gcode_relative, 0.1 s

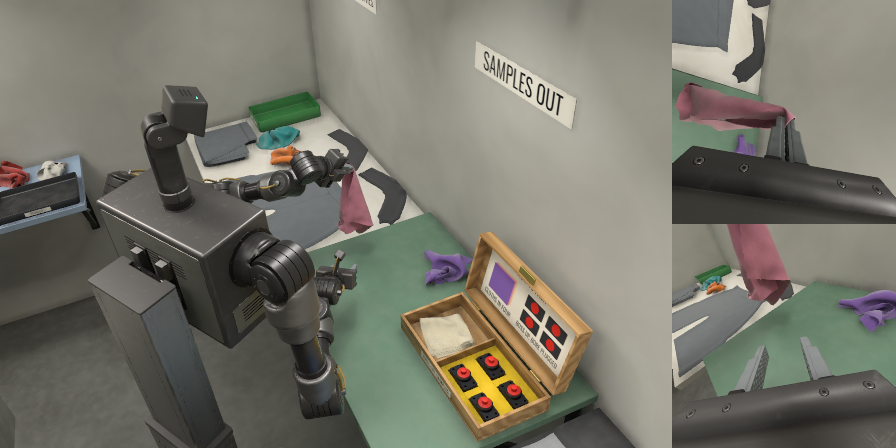R 500 -49 149, 85 34 -41, 38 -93 1, 46. L 680 55 367, 86 0 -51, 47 -39 79, 2. Base. Camera -523 -954 1376, 59 53 -61, 61 -79 -9

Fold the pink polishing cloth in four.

T2 G91 G1 X0.0 Y0.0 Z0.0 A-3.2 B-0.1 C2.0 S0.0
